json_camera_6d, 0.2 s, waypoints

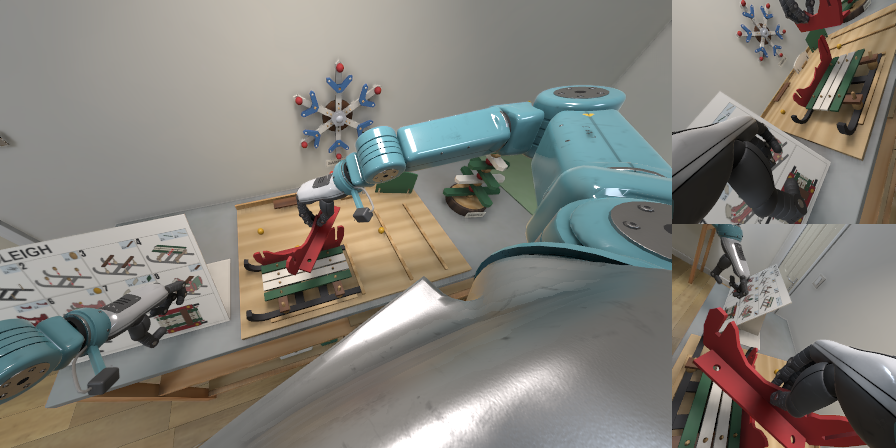R -46 -7 516, -6 60 80, -95 -28 14, 1, tips 15 39 124, 24 54 125, 6 54 125. L -337 194 465, 1 62 79, -18 78 -60, 27, tips 16 -18 107, 16 -76 108, 6 -43 74. Base. Head -35 52. Camera 652, 0 -62 -79
{"right": {"position": [-0.046, -0.007, 0.516], "rotation": [-0.301, 0.751, -0.588, -0.952, -0.275, 0.135], "gripper": 0.001, "thumb": [0.015, 0.039, 0.124], "index": [0.024, 0.054, 0.125], "middle": [0.006, 0.054, 0.125]}, "left": {"position": [-0.337, 0.194, 0.465], "rotation": [0.984, 0.137, -0.117, -0.180, 0.776, -0.604], "gripper": 0.027, "thumb": [0.016, -0.018, 0.107], "index": [0.016, -0.076, 0.108], "middle": [0.006, -0.043, 0.074]}, "base": [0.000, 0.000, 0.000], "head": [-0.608, 0.907]}

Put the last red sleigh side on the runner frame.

{"right": {"position": [-0.065, 0.008, 0.511], "rotation": [-0.462, 0.697, -0.549, -0.885, -0.407, 0.228], "gripper": 0.000, "thumb": [0.018, 0.059, 0.115], "index": [0.022, 0.046, 0.121], "middle": [0.005, 0.044, 0.120]}, "left": {"position": [-0.337, 0.194, 0.465], "rotation": [0.985, 0.133, -0.114, -0.175, 0.776, -0.606], "gripper": 0.028, "thumb": [0.016, -0.018, 0.107], "index": [0.016, -0.077, 0.108], "middle": [0.006, -0.043, 0.074]}, "base": [0.000, 0.000, 0.000], "head": [-0.607, 0.907]}
